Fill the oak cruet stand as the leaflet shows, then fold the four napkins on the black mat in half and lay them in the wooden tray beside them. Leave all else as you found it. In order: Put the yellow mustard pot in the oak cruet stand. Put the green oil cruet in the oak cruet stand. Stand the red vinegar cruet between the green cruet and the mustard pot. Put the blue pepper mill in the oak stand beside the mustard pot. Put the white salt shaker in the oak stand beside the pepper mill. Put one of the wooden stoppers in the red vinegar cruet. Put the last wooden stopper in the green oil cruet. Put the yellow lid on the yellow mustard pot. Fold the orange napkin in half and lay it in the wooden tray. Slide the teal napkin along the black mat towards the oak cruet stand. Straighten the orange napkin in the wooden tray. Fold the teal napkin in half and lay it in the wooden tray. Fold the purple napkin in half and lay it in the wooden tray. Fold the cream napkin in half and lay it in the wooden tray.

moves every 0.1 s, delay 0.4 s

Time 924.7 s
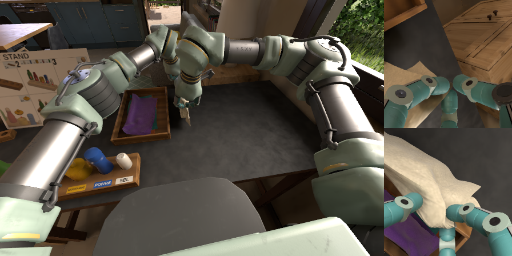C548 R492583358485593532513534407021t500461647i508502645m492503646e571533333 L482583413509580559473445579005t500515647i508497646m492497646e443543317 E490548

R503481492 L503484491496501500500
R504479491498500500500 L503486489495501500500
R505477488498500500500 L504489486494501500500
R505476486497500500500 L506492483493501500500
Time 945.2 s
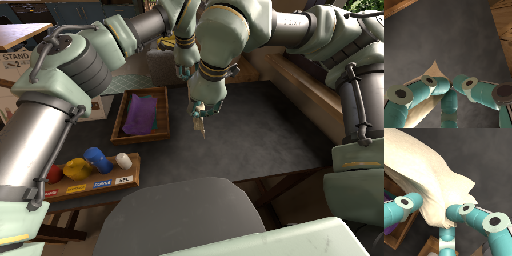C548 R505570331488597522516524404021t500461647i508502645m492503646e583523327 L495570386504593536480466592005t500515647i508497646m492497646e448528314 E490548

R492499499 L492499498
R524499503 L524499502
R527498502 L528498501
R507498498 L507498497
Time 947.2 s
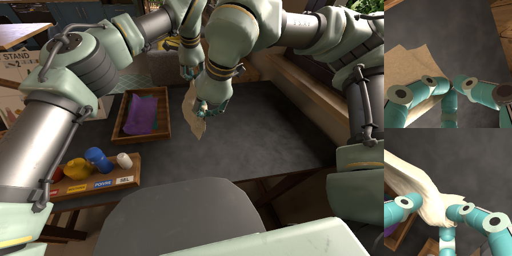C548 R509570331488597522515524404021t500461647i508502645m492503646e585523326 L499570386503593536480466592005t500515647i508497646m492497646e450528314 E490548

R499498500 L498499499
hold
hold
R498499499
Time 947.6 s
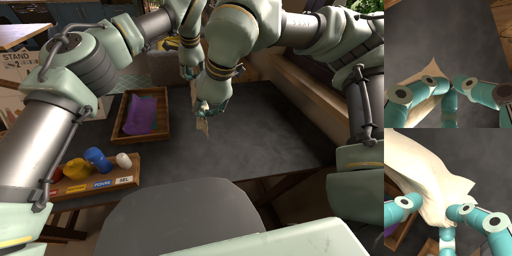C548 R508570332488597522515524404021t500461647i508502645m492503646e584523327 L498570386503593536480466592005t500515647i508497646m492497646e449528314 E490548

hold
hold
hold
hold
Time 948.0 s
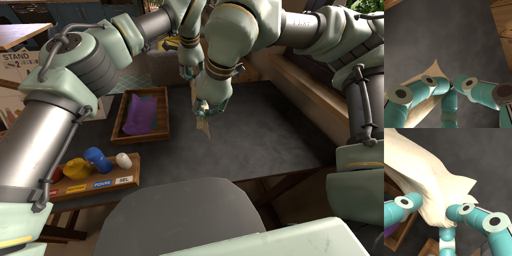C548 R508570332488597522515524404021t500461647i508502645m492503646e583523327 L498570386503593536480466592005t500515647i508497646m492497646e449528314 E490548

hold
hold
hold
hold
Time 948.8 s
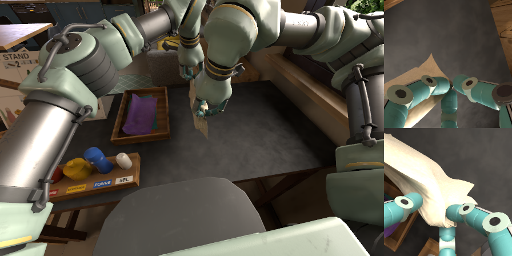C548 R508570332488597522515524404021t500461647i508502645m492503646e583523327 L498570386503593536480466592005t500515647i508497646m492497646e449528314 E490548

hold
hold
hold
hold
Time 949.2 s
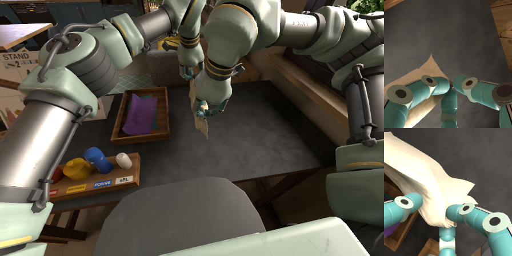C548 R508570332488597522515524404021t500461647i508502645m492503646e583523327 L498570386503593536480466592005t500515647i508497646m492497646e449528314 E490548

hold
hold
hold
hold
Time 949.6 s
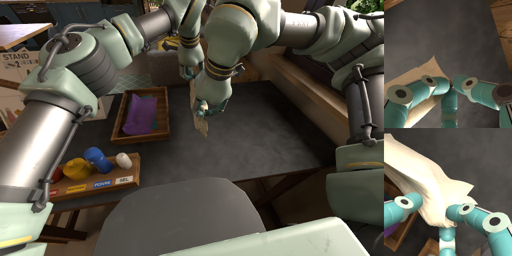C548 R508570332488597522515524404021t500461647i508502645m492503646e583523327 L498570386503593536480466592005t500515647i508497646m492497646e449528314 E490548

hold
hold
hold
hold
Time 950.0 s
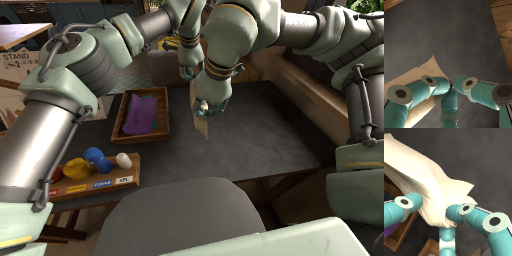C548 R508570332488597522515524404021t500461647i508502645m492503646e583523327 L498570386503593536480466592005t500515647i508497646m492497646e449528314 E490548

hold
hold
hold
hold
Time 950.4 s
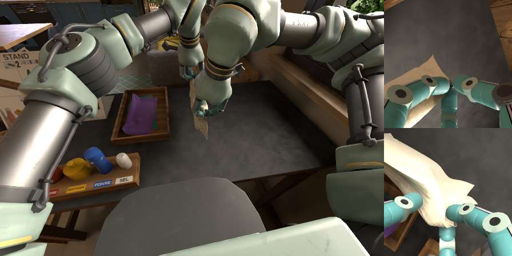C548 R508570332488597522515524404021t500461647i508502645m492503646e583523327 L498570386503593536480466592005t500515647i508497646m492497646e449528314 E490548

hold
hold
hold
hold
hold
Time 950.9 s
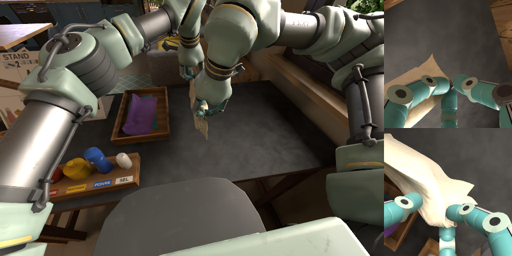C548 R508570332488597522515524404021t500461647i508502645m492503646e583523327 L498570386503593536480466592005t500515647i508497646m492497646e449528314 E490548

hold
hold
hold
hold
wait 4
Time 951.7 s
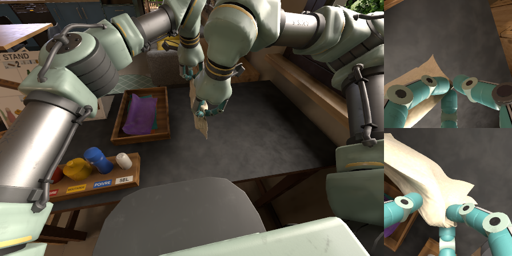C548 R508570332488597522515524404021t500461647i508502645m492503646e583523327 L498570386503593536480466592005t500515647i508497646m492497646e449528314 E490548

hold
hold
hold
hold
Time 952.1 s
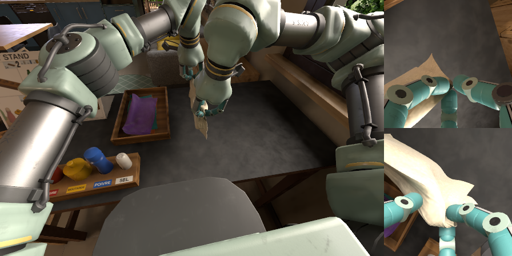C548 R508570332488597522515524404021t500461647i508502645m492503646e583523327 L498570386503593536480466592005t500515647i508497646m492497646e449528314 E490548

hold
hold
hold
hold
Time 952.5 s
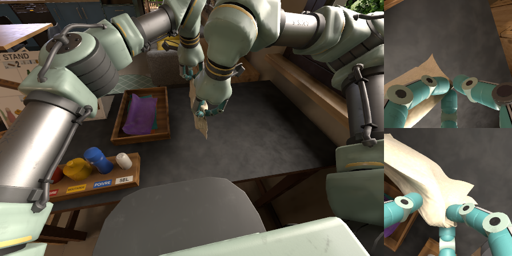C548 R508570332488597522515524404021t500461647i508502645m492503646e583523327 L498570386503593536480466592005t500515647i508497646m492497646e449528314 E490548

hold
hold
hold
hold
hold
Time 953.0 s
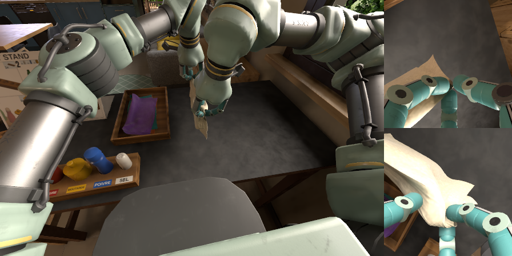C548 R508570332488597522515524404021t500461647i508502645m492503646e583523327 L498570386503593536480466592005t500515647i508497646m492497646e449528314 E490548

hold
hold
hold
hold
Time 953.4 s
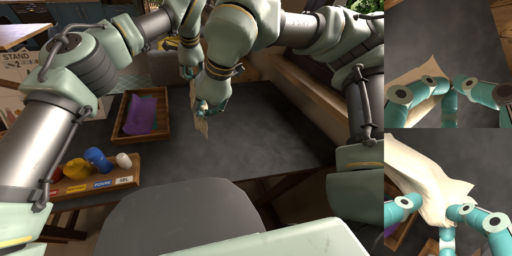C548 R508570332488597522515524404021t500461647i508502645m492503646e583523327 L498570386503593536480466592005t500515647i508497646m492497646e449528314 E490548

hold
hold
hold
hold
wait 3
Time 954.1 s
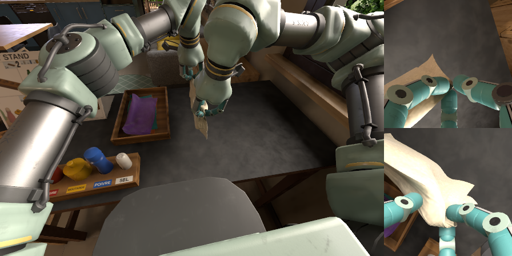C548 R508570332488597522515524404021t500461647i508502645m492503646e583523327 L498570386503593536480466592005t500515647i508497646m492497646e449528314 E490548

hold
hold
hold
hold
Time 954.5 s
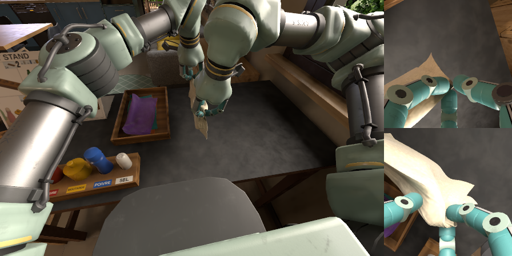C548 R508570332488597522515524404021t500461647i508502645m492503646e583523327 L498570386503593536480466592005t500515647i508497646m492497646e449528314 E490548

hold
hold
hold
hold
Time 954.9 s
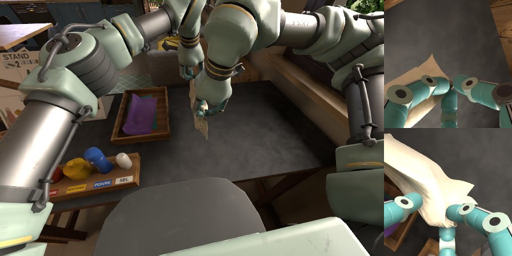C548 R508570332488597522515524404021t500461647i508502645m492503646e583523327 L498570386503593536480466592005t500515647i508497646m492497646e449528314 E490548

hold
hold
R501500499 L500500498
R502502499 L502501499
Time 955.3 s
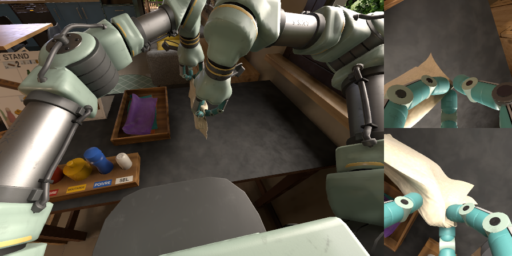C548 R508570332488597522515524404021t500461647i508502645m492503646e583523327 L498570386503593536480466592005t500515647i508497646m492497646e449528314 E490548

R505505499 L505505499e507511501
R508508500 L507508500501500499500e508512503
R511511500501500499500 L510511500
R512513501 L512513500
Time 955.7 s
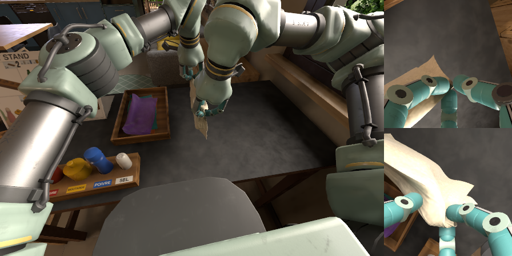C548 R508570332488597522515524404021t500461647i508502645m492503646e584524327 L498570386503593536480466592005t500515647i508497646m492497646e449528314 E490548

R513514501 L514514500501500499500
R514515501 L514515500
R514515500500500499500 L514515501501500499500
R514515501 L514515500501500499500
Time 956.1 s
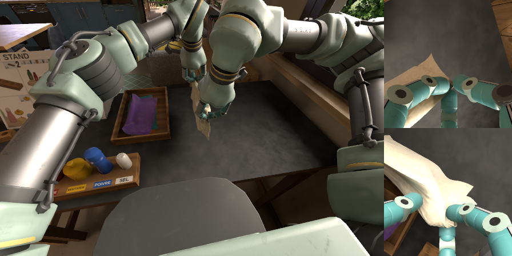C548 R511574332488597523516524404021t500461647i508502645m492503646e587526326 L501574387504593536480465592005t500515647i508497646m492497646e451531315 E490548

R512515501 L512515500
R511515500 L510515500501500499500
R506515500 L506515499501500499500
R503515499 L503514499
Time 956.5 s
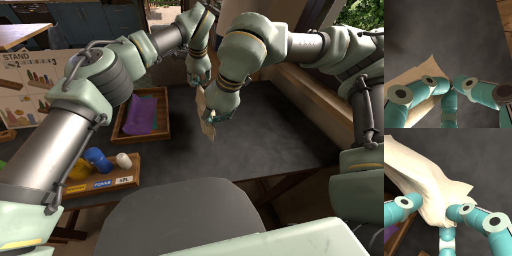C548 R516579333489597523516524404021t500461647i508502645m492503646e592530325 L506579388505593537480465591005t500515647i508497646m492497646e455535315 E490548

R498514498 L498514498
R494514497 L494514498
R492514497500500501500 L492514497
R491514497 L491513497500500501500
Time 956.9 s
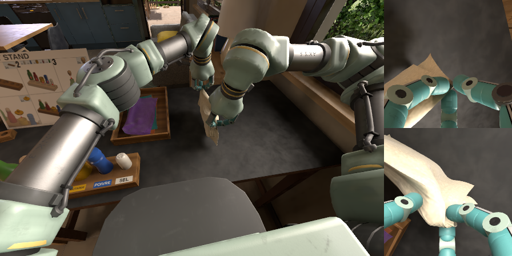C548 R519585334489597523516524404021t500461647i508502645m492503646e594533324 L509584388505592538479464591005t500515647i508497646m492497646e456538316 E490548

R491514498 L491513497
R491514498 L491513497
R490513497500500501500 L490513496500500501500
R489513497 L489512496
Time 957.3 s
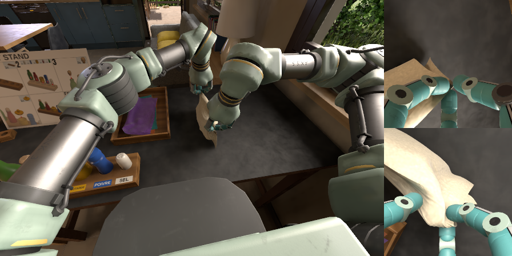C548 R517590333488597522516524404021t500461647i508502645m492503646e593537325 L507589388505592538479464591005t500515647i508497646m492497646e454541316 E490548

R489512497500500501500 L488512496499500501500
R488512497500500501500 L488512497499500501500
R488512497 L487511497499500501500
R487512496500500502500 L487511497
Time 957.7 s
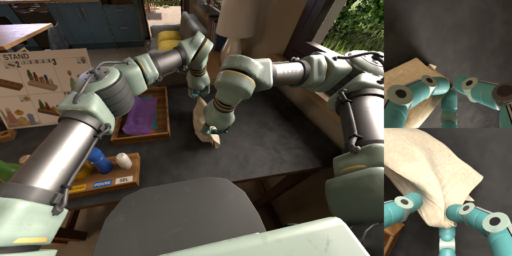C548 R514594333488597522515524404021t500461647i508502645m492503646e590540327 L504594387504593538480464591005t500515647i508497646m492497646e450544317 E490548

R487511497 L487511496499500501500
R487511496 L488511496
R487510497500500501500 L487510496499500502500
R488510497500500501500 L487509497
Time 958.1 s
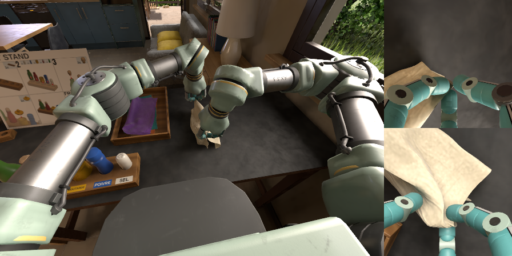C548 R511599332487597522515524404021t500461647i508502645m492503646e587543329 L500598387503593537480465591005t500515647i508497646m492497646e447546317 E490548

R488509497 L487508497
R488508496500500502500 L488507497499500501500
R488507497 L487507497499500502500
R488506496 L488506496
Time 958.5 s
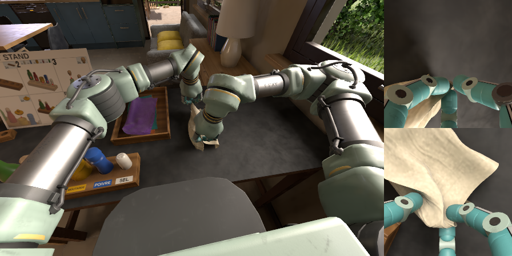C548 R507603331485596522515524404021t500461647i508502645m492503646e584546331 L497602386501593536481465592005t500515647i508497646m492497646e444548317 E490548

R487506497500500501500 L488506496499500502500
R487505497500500501500 L488505496
R487506497 L487505497499500502500
R488506497500500501500 L487505497
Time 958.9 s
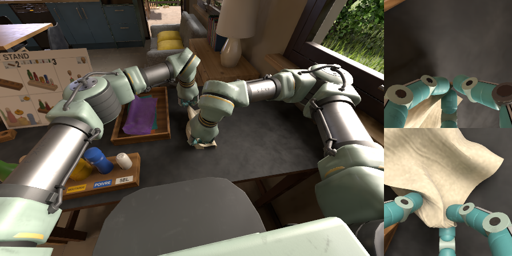C548 R503606331484596522514524404021t500461647i508502645m492503646e581549332 L493605385500594535481466592005t500515647i508497646m492497646e441549317 E490548

R489505497500500501500 L489505497
R490504497500500502500 L490504497499500501500
R492503497 L492503498
R494502498 L494501498
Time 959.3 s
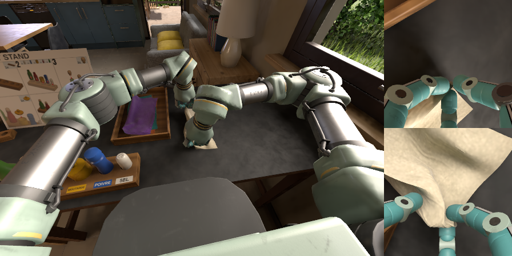C548 R499608330483596521514524404021t500461647i508502645m492503646e577551333 L489607385498594534482466592005t500515647i508497646m492497646e438550317 E490548

L496500498500500501500
hold
hold
hold
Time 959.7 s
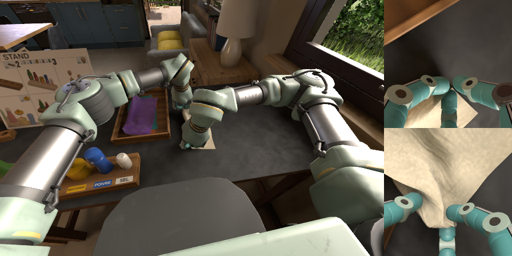C548 R496609329481596521514524404021t500461647i508502645m492503646e575552334 L486608384497594533482467593005t500515647i508497646m492497646e436551317 E490548

hold
hold
L501498499
R501499498
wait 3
